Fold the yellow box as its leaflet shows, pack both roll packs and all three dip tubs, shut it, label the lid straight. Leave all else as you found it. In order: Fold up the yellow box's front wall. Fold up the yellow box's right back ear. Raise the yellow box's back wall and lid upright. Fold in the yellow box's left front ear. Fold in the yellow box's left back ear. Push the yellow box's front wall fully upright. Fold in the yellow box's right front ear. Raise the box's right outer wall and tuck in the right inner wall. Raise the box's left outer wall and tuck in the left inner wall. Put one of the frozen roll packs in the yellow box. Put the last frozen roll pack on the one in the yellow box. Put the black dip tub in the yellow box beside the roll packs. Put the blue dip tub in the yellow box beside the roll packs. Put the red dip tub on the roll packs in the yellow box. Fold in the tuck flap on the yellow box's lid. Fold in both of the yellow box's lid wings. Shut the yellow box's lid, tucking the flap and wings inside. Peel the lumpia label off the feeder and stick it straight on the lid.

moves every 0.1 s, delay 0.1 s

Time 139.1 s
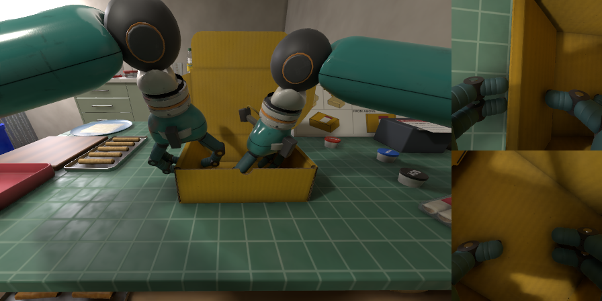C526 R515553329486595529578493562047t500468629i512532630m488533630e591507281 L483545328506592539600493503034t500526628i512475630m488474630e411507281 E500526

Rt500502502 L497506502501500505500t500498500i500501500m500502500
L497505502501500505500t500497500i500501500
Rm500495503 L498504502i500501500
Li500502500m500501500
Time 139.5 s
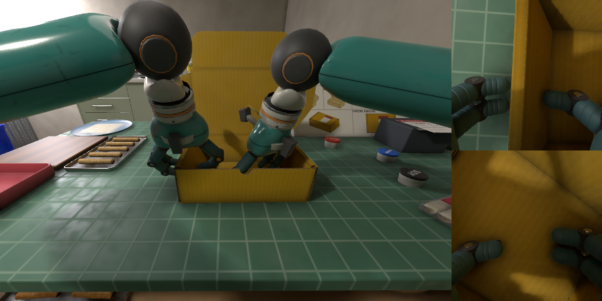C526 R515553329486595529578493562047t500468629i512532630m488533630e591507281 L482546328500592540600499502031t500525628i512476629m488476630e412507281 E500526

R500501502500500500500 L500501502t500498500m500501500
Lt500498500i500502500m500502500
Lt500497500i500502500m500502500
R500503499t500498499m500500501 Lt500496500i500503500m500503500
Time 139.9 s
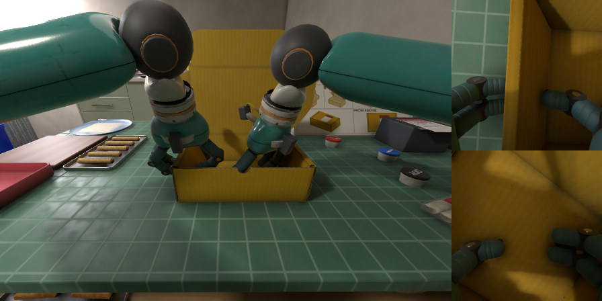C526 R515552329486595529578492562043t500470631i512532630m488528632e590506281 L482546328500592540600499503029t500524629i512477630m488477630e412507281 E500526

Lt500495499i500504499m500503499
Rm500502500 Li500505499m500504499
Lt500495498i500505498m500505499
R500504499t500499500m500503500 Lt500495498i500505498
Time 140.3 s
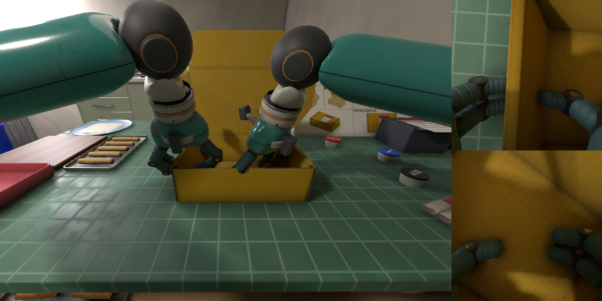C526 R515553329486595529578492562046t500468630i512532630m488529632e591507281 L482546328500592540600499503025t500521629i512479630m488479630e412507281 E500526

R501512498498500500500m500503500 L499503498t500494498i500506498m500505499
R502519497t500499500m500503500 L498504498500500501500i500506498m500505498
R503519496498501500500m500503501 L498504498t500494498i500507498m500506498
L498503498m500506498
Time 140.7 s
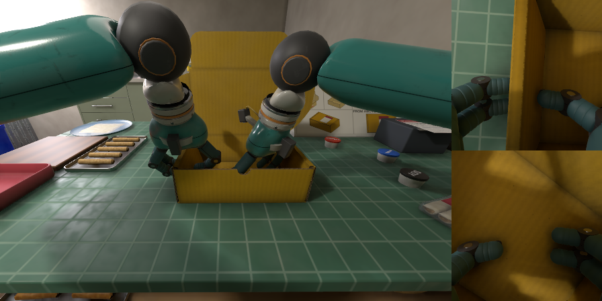C526 R515554329485595529578493562046t500468627i512532630m488532628e590507281 L482546328500591541600499503021t500519628i512481630m488481630e412507281 E500526

Rm500502504 Lt500493497i500507497
Rt500497504 L497503499500500501500t500492497i500507497m500506498
Rm500502505 L496502499t500491496m500506497
Rt500496505m500502506 L496502499i500507496m500506497
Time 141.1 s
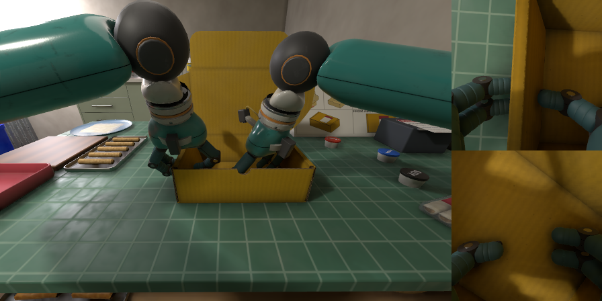C526 R515554329485595529578493563046t500469627i512532630m488532628e590507281 L481546328500591541600499503020t500519629i512483630m488482630e411507281 E500526

Rt500496505 L496502499t500490495i500507496m500506497
Rt500496505m500503506
Rt500496505m500503506 Lt500489494i500508496m500506497
Rt500495505m500504506 Lm500507497
Rt500495505m500504506 Lt500488493m500507496
Rt500495505
Rm500505506 Lt500487493i500509495m500507496
Rt500494505 L496501499t500486492m500508496
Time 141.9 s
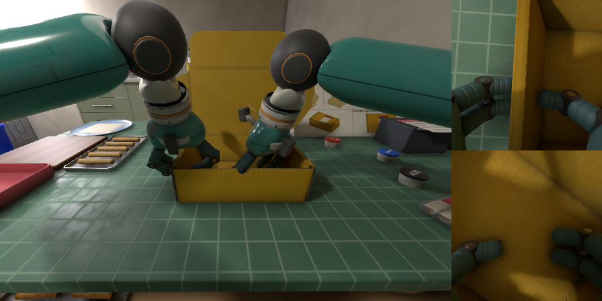C526 R515553329485595528578493563046t500468629i512532630m488531630e590507281 L481546328500591541600499503019t500519629i512483630m488483630e411507280 E500526

Rt500494505m500506506
L495500500i500510495
Rt500493505m500507506 L495499500t500485491m500509495
L495499500500501501500i500510494
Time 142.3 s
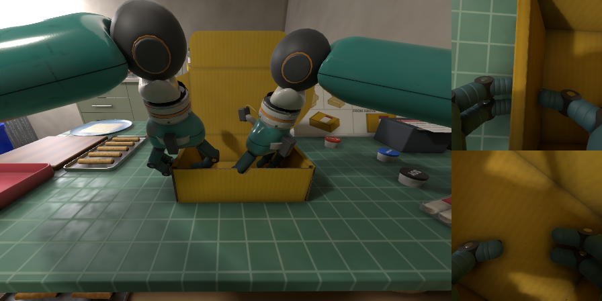C526 R515553329485595528578493563046t500468629i512532630m488531630e590507281 L481546328500591541600499502018t500519629i512484630m488484630e410507280 E500526

L494498500t500484490
Rm500508506 Lt500483489i500510494
Rt500493505 L495498501t500479487i500513493m500512494
Rm500509507 Li500513494m500511495
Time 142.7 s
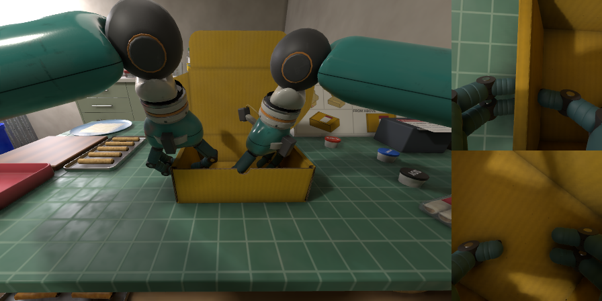C526 R515553329485595528577493563046t500468629i512532630m488531630e590507281 L480546328501591541600499501013t500517629i512486629m488486629e410507280 E500526

L497497501t500482488i500513493m500511495
L498497501500500501500t500486492i500512494m500511496
Rm500510506 Li500513493m500511495
Rt500493504 Lt500485490m500512494
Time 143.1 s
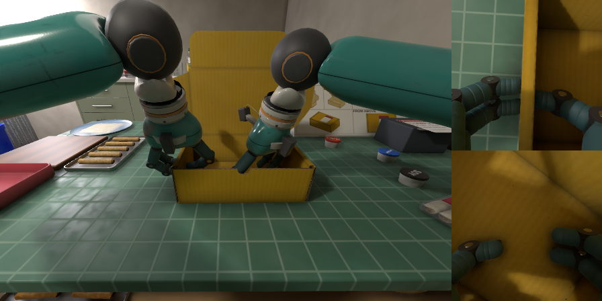C526 R515553329485595529578493563046t500468630i512532630m488530630e590507281 L480546328500591541600500502004t500511627i512489629m488490629e410507280 E500526

Rm500511506 Lt500485491i500513493m500511494
R504520497 L499500502501500500500t500488493i500510495m500508496
Rm500512506 L499502503502500500500t500491495i500508496m500506497
L499505504503500500500t500492496i500507496m500505498
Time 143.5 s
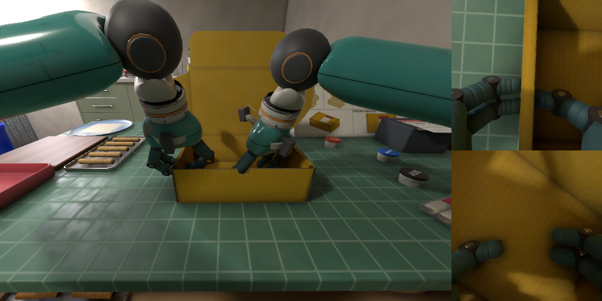C526 R515553330485595529578493563046t500468629i512532630m488531630e590507281 L480546328500591542600499501004t500511628i512489630m488490630e410507280 E500526

L499507504504500500500t500493496i500506496m500504498
Rt500492503 L498510505504500501500t500494497i500506497
Rm500513505 L498512506503499501500t500495498i500505497m500503499e500510494
L498514506503499500500i500505499m500503500e501514491
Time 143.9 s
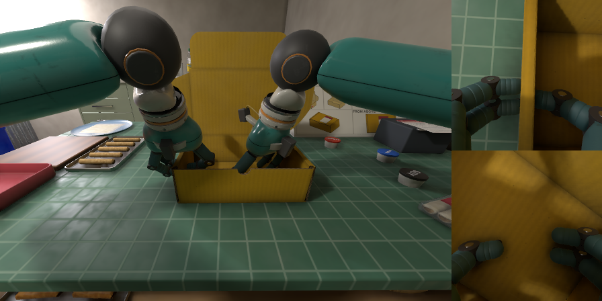C526 R515553330485595529578493563046t500468629i512532630m488531630e590507281 L480547329500588548600499502005t500511627i512489629m488489629e409509279 E500526

L499515506503500500500t500496499i500504499m500503499e501514491
Rm500513506 L499514506504500501500e501513491
Rm500514506 L499514506504500501500m500503499e501513491
L499513505503500500500i500504500e501512490
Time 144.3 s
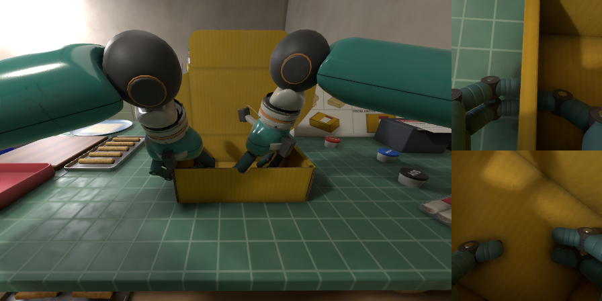C526 R515553330485595529578493563046t500468629i512532630m488531630e590507281 L480550330500585553600500501005t500511627i512489629m488489629e410514275 E500526

L499513505503499500500e501512490
L499513504503499501500t500496500e502512491
Rt500492503 L499514504502500501500m500503500e502511491
Rm500514507 Le501509493
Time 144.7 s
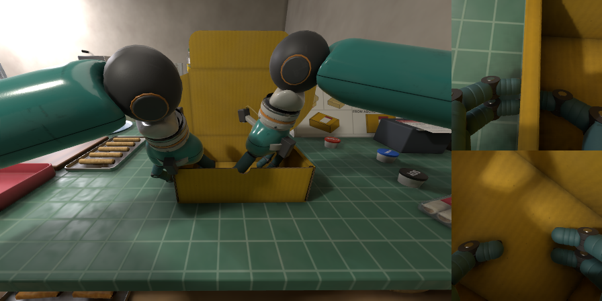C526 R515553330485595529578493563047t500468629i512532630m488532630e590507281 L480551331500583556600499502005t500511627i512489629m488489629e411518273 E500526

Rm500514507 L498514504
Rt500493503
Rm500514507
L498513504t500497500i500503500m500502500
R504519498t500494503 L498510504t500499500i500501500m500501500
L498507504501499501500t500501500i500499500m500499500e502507494
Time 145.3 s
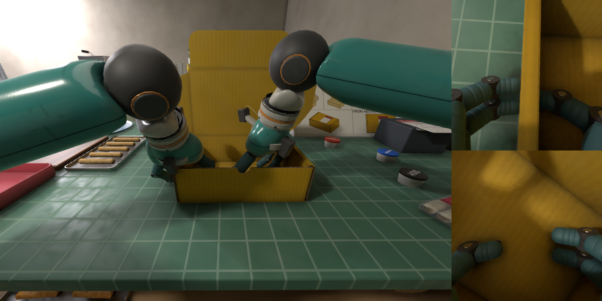C526 R515553330486595529578493562047t500468628i512532630m488532630e590507282 L480551331500583555600499501005t500511627i512489630m488489629e411518272 E500526

R503518498 L498502503499499501500t500502500i500498500m500498500e505508495
L499497503498500500500t500501500i500499500m500499500e504505497
R502518498t500495503m500514508 L499494502498500500500t500501500i500499500m500498500
L500494500498500500500t500506501i500493500m500494500
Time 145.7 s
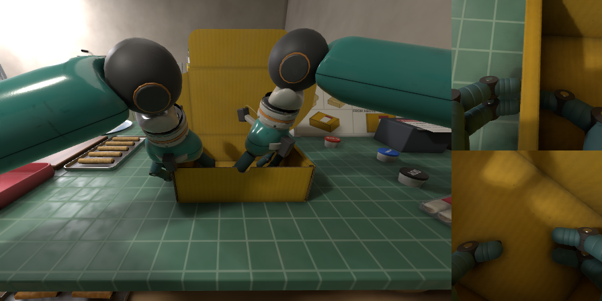C526 R515553329486595529578493562047t500468628i512532630m488532630e590507281 L479550331499585553600499502009t500514628i512488630m488488629e413520271 E500526

R501517498 L500497499498500500500t500516501i500485501m500485501
R501516498 L500499499497500500500t500508502i500496501m500496501
R501508499t500496503 L501499499497500500500t500510501i500491501m500491501
R501496499 L501497499497501500500t500509500i500490500m500490500
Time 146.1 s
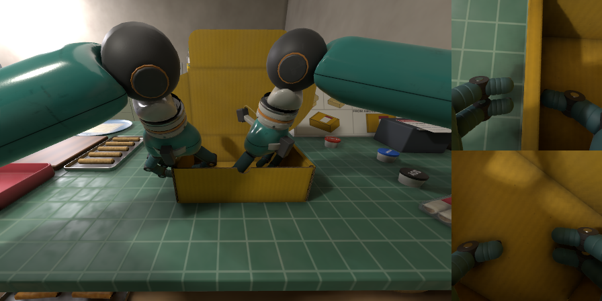C526 R514553329487595529578492562049t500467629i512532630m488534631e589507282 L479548330499587550600500502029t500525629i512479631m488479630e414519272 E500526

R502474500 L501484498496507500500t500508500m500489500
R503452500t500500503i500505507m500511507e504477511 L501470497496515500500t500499500i500499500m500499500
R510447497500495500500t500497507m500497503e511471510 L495463494496525501500t500503502i500495503m500495503
R520457494499487498500t500497506i500505507m500492501 L487465492495534504500t500506507i500493507m500492508
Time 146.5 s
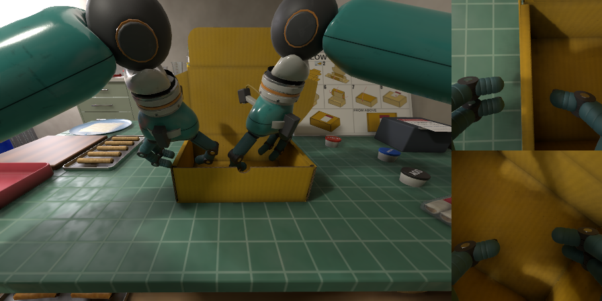C526 R515538328486595528578493563060t500464633i512535634m488548640e592499285 L479538328507589545599500485042t500530630i512471631m488471630e409513275 E500526

R536470491499477496500m500490498 L477471490495542508500t500509507i500491507m500492507
R550481488499469494500 L470479489496547511500i500494505m500494505
R557486486499465493500 L467482488497549513500
R557486486499464493500 L467482488497549513500
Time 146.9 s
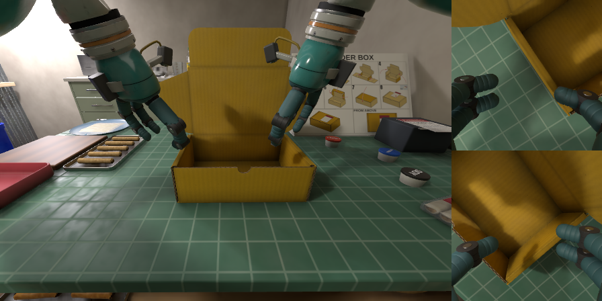C526 R533525324484596522548489587060t500461638i512538638m488539639e610488278 L469525323519593531569510428059t500538637i512462638m488462638e394499274 E500526

R555487486499465493500 L467482489497548513500
R553487487499466493500 L469483490496546512500e480468495
R544489489499472494500 L475486492497538510500e484467497
R533492492499479496500 L482490494498528507500e488473497
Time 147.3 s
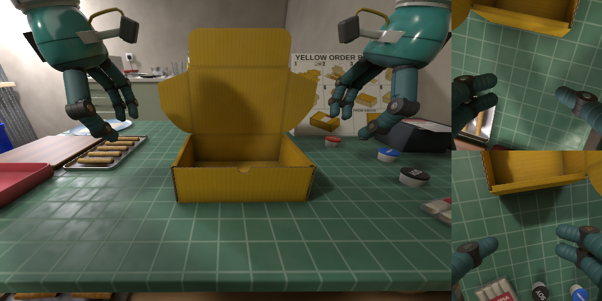C526 R557518318484598513497487599060t500461638i512538639m488538639e625478265 L455517318517597515504514401060t500539637i512462639m488461638e384484272 E500526

R518497495499488498500 L490496496498516504500
R505499499500496499500 L496499499
Lt500500501
hold
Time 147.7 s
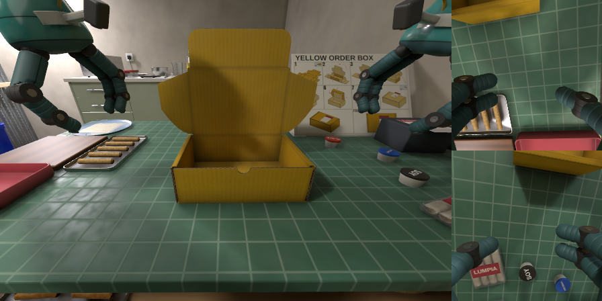C526 R564517316485598510482487597060t500461638i512538639m488538639e627476262 L451515316514598510483513402060t500539637i512462639m488461638e383481271 E500526

hold
hold
L501502499
R500502501 L500502498
L500502499
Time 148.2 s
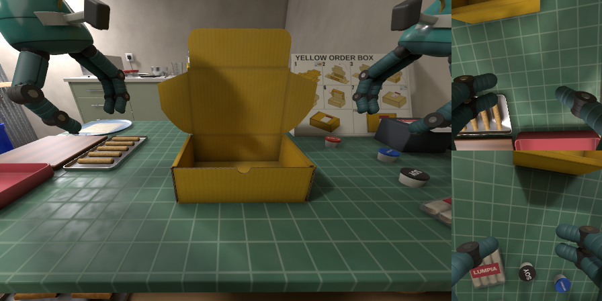C526 R564517316485598510482487598060t500461638i512538639m488538639e627476262 L451515316514598510484513402060t500539638i512462639m488461638e383481271 E500526

L500501500
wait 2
Lt500501501i500499501m500500501
Lt500508505i500493505m500493505
Lt500521509i500480509m500480509
Lt500527508i500472508m500472508
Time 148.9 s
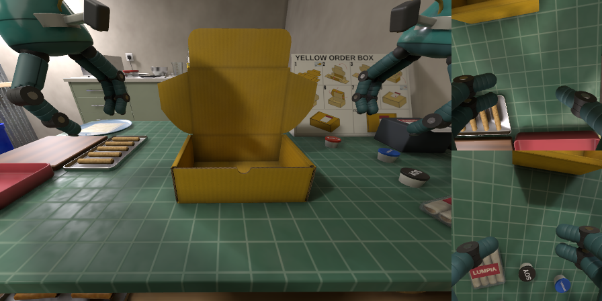C526 R564517316485598510482487598060t500461638i512538639m488538639e627476262 L451515316514598510484513402069t500543641i512457642m488458641e383481271 E500526

Lt500527503i500476504m500476504
hold
Lt500509499i500492499m500492499
Lt500504499m500495499
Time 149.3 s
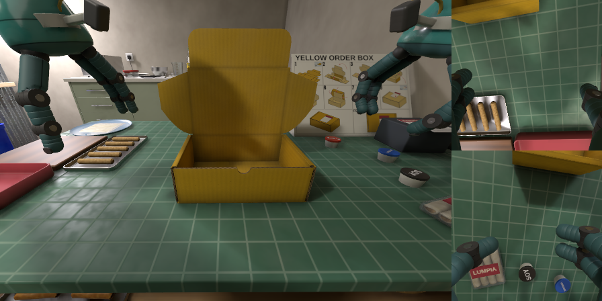C526 R564517316485598510482487598060t500461638i512538639m488538639e627476262 L451515316514598510484513402126t500573646i512430648m488430647e383481271 E500526

Lt500501499
Rt500499501i500501501m500501501
Rt500492505i500508505m500507505
Rt500479508i500520508m500520508
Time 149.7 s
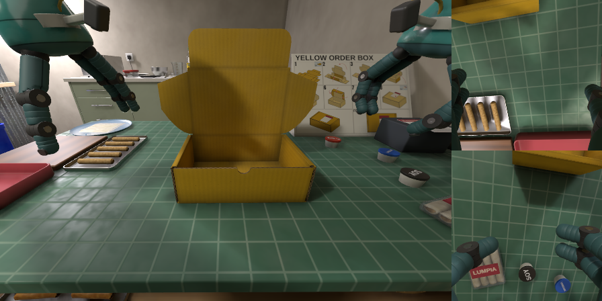C526 R564517316485598510482488598061t500460638i512539639m488539639e627476262 L451515316514598510484513402126t500575645i512426647m488426646e383481271 E500526

Rt500473508i500528508m500527508
Rt500473503i500524504m500524504
hold
Ri500508499m500509499
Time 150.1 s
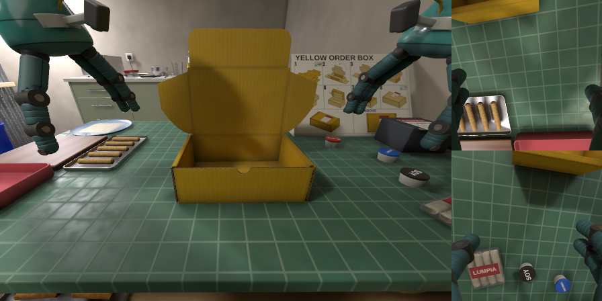C526 R564517316485598510482488598120t500430646i512568648m488568648e627476262 L451515316514598510484513402126t500575645i512426647m488426646e383481271 E500526

Rt500496499
Rt500498500
Rt500499500
B500501500
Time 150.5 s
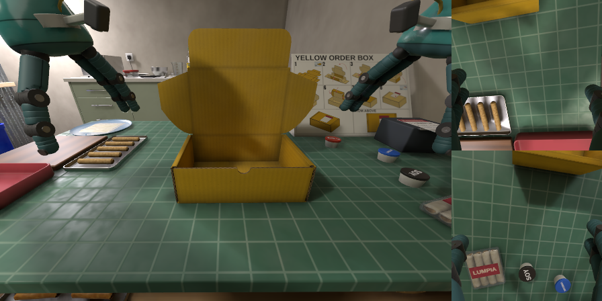C526 R564517316485598510482488598126t500424645i512574647m488574647e627476262 L451515316514598510484513402126t500575645i512426647m488426646e383481271 E500526

B500507501
B500516502
B499523502
B499527502
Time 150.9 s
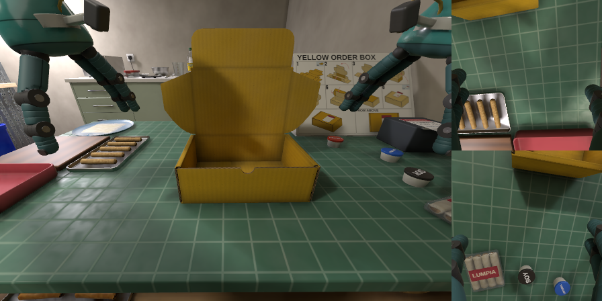C526 R564518316485598510482487598126t500425645i512574647m488574647e625476262 L451515316514599510484513402126t500575645i512426647m488426646e381481271 E500526

B499526502
B500522502
B500515502
hold
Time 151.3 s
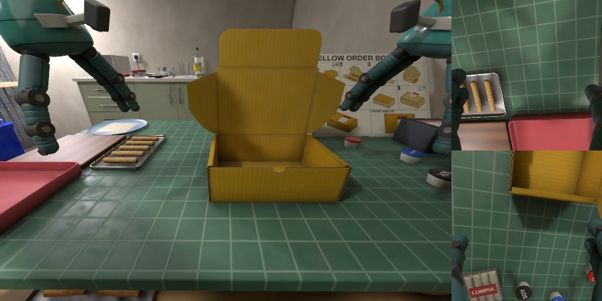C526 R564517316486598510482488598126t500425645i512574647m488574647e627476262 L451515316514598510484513402126t500575645i512426647m488426646e382481271 E500526

hold
hold
hold
R499500500
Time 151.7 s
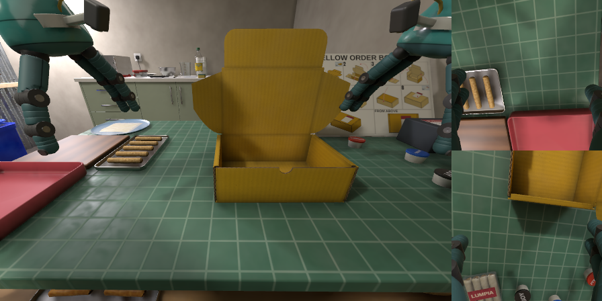C526 R564517316485598510482488598126t500425645i512574647m488574647e627476262 L451515316514598510484513402126t500575645i512426647m488426646e382481271 E500526

hold
hold
hold
R514504495499500498500t500509500i500491500m500491500
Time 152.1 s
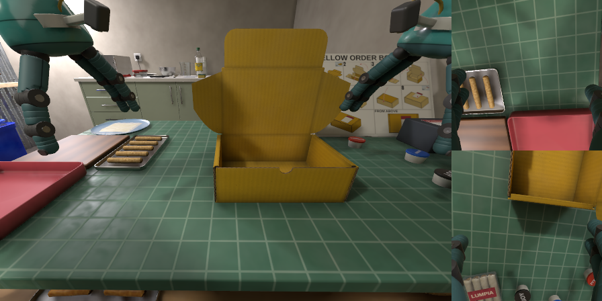C526 R564517316485598510482488598126t500425645i512574647m488574647e627476262 L451515316514598510484513402126t500575645i512426647m488426646e383481271 E500526

R529508489498499497500t500512500i500488500m500488500
R541511483497498496500t500511500i500489500m500489500
R550513480497498495500t500503500i500499500m500499500
R556515479496498494500t500512502i500491502m500491502
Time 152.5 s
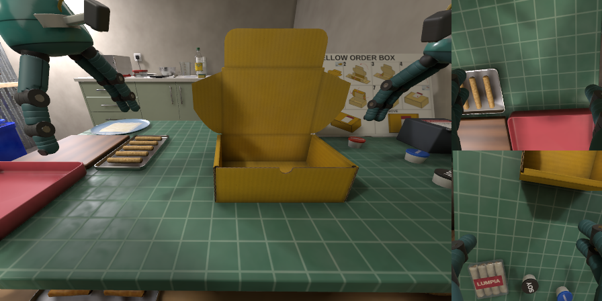C526 R578521311490599506480492598109t500436646i512562647m488562647e635470249 L451515316514598510484513402126t500575645i512426647m488426646e383481271 E500526

R557516478496498493500t500500499i500498500m500497500
R555519479497499494500t500500499m500497499
R551522481497499496500t500500499i500499500m500499500
R541522485t500516501i500488501m500489501
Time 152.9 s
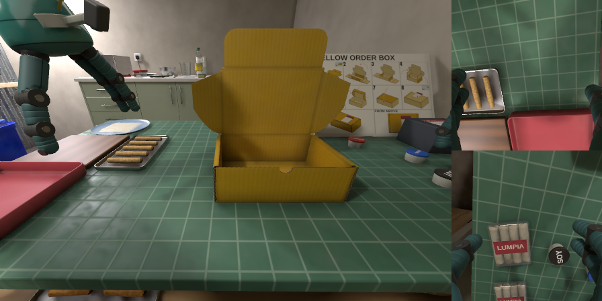C526 R603529301499600501477499597104t500438646i512559647m488559647e639457235 L451515316514598510484513402126t500575645i512426647m488426646e383481271 E500526

R530519490500500499500t500503501i500498500m500497500
R516511495t500496499i500503499m500503499
hold
hold
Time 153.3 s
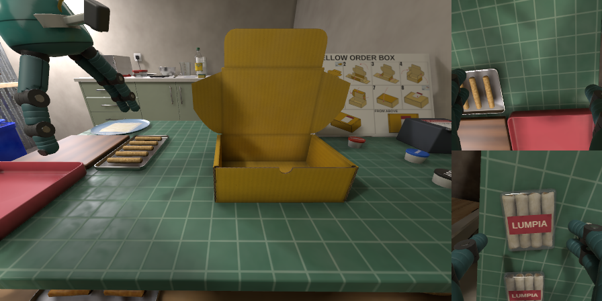C526 R614536297500600500476500597097t500442646i512557647m488556647e639452231 L451515316514598510484513402126t500575645i512426647m488426646e383481271 E500526

hold
hold
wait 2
R499499500
hold
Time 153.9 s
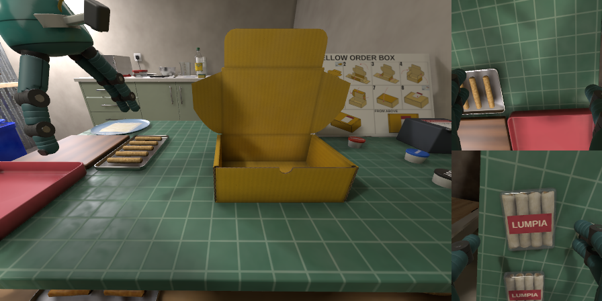C526 R614536297500600500477500597104t500439645i512560647m488560647e639452231 L451515316514598510484513402126t500575645i512426647m488426646e383481271 E500526

hold
hold
R501512501
R502524502500499500500
R501528502
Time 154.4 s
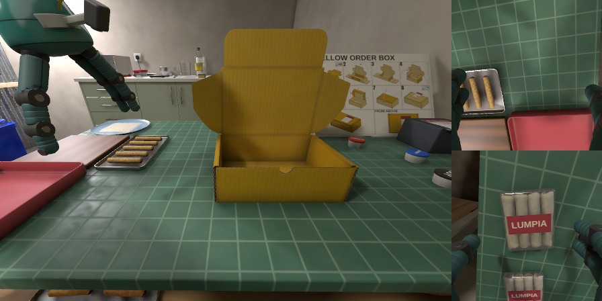C526 R614539298500600500476500597104t500439645i512560647m488560647e639457232 L451515316514598510484513402126t500575645i512426647m488426646e383481271 E500526

R501526501
R501520501
R500513500
R499506500
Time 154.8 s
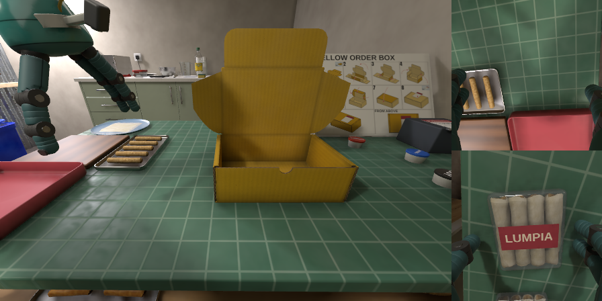C526 R614549298500600500476500597104t500439645i512560647m488560647e640464233 L451515316514598510484513402126t500575645i512426647m488426646e383481271 E500526

R500502500
hold
Rt500507500i500496500m500496500
Rt500515500i500489500m500488500
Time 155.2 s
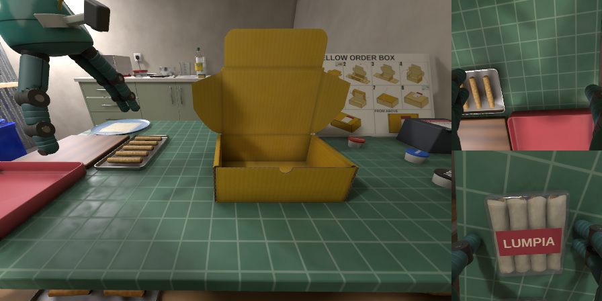C526 R614550298500600500476500597102t500440645i512559647m488559647e640464233 L451515316514598510484513402126t500575645i512426647m488426646e383481271 E500526

Ri500489500
Rt500508500i500489500m500488500
Rt500503500i500489500m500488500
Rt500493500i500500499m500499500
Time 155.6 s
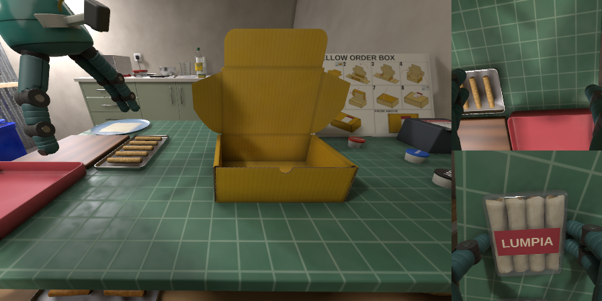C526 R614550298500600500476500597079t500451645i512547647m488547647e640464233 L451515316514598510484513402126t500575645i512426647m488426646e383481271 E500526

Rt500502501i500497500m500496500
Rt500513501i500492500m500492500
Rt500525498i500479498m500479498
hold
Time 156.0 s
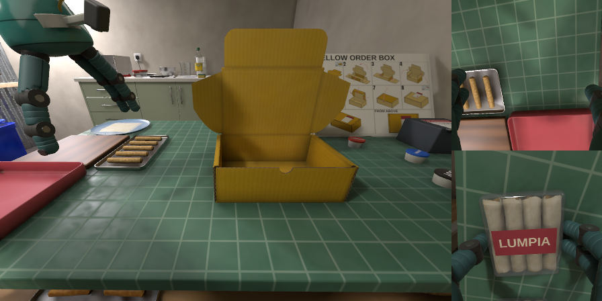C526 R614550298500600500476500597076t500451646i512544647m488544647e640464233 L451515316514598510484513402126t500575645i512426647m488426646e383481271 E500526

Rt500523497i500479498m500479497
Rm500479497
hold
R500497500i500481498
R500485500
R499470500
R494459502500497500500
